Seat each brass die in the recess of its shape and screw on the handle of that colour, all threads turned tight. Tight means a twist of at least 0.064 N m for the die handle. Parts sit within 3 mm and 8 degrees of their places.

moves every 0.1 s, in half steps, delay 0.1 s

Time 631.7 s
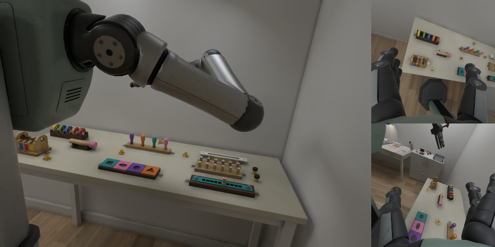C518 R452524461401516502496464593126t500424645i523602629m500574647r477602629e539534386 L316522478525577559597475493126t500576645i523426647m500426647r477426647e266463366

R454540501494512494500t500509500m500491500
R438554504493516491500t500510500m500490500
R425564505491520489500t500510500m500490500
R423568504489522489500t500508500m500490500
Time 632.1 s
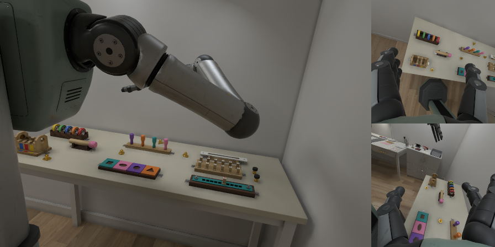C518 R443532462403521510503468595113t500433645i523602629m500564647r477602629e536540385 L316522478525577559597475493126t500576645i523426647m500426647r477426647e266463366

R421568504489522487500t500507499m500489499
R421568504489522487500t500506499m500489499
R421570504489524487500t500506500m500489500
R421570504489524487500t500507500m500489500
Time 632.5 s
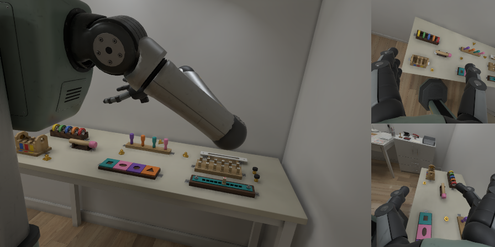C518 R426547463408531522515476596091t500442645i523602629m500551646r477602629e530550387 L316522478524577559597475493126t500576645i523426647m500426647r477426647e266463366

R423568504491522487500t500508500m500489500
R423568504491522489500t500509500m500489500
R421570504489522487500t500509499m500489500
R421570504489522487500t500509500m500488500
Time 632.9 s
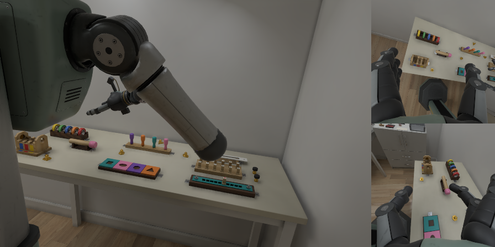C518 R409563465415540535529481594071t500450645i523602629m500539646r477602629e518562391 L316522478525577559597475493126t500576645i523426647m500426647r477426647e266463366

R421568504489522487500t500509500m500488500
R423568504489522487500t500509500m500489500
R423568506491522487500t500510500m500495500
R423570504491522487500t500511500m500496500
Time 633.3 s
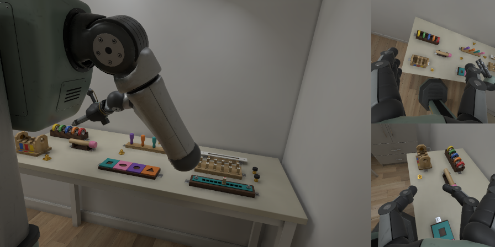C518 R392578467426551543543486589048t500459645i523602629m500525647r477602629e500574395 L316522478525577559597475493126t500576645i523426647m500426647r477426647e266463366

R425568505491522487500t500512500
R423568504489524489500t500512500
R423570504489524489500t500504499i500499501m500493498r500499501e431516507
R427568507491522487500t500510497i500496504m500482494r500496504e445502536
